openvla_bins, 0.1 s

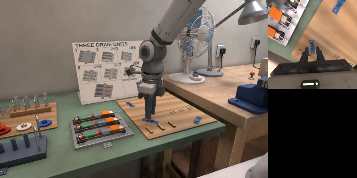R 60 88 637, 0 94 33, 46 -29 84, 26. Camera 1172, 0 -94 -33

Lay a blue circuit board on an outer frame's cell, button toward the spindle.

128 132 129 128 128 128 60
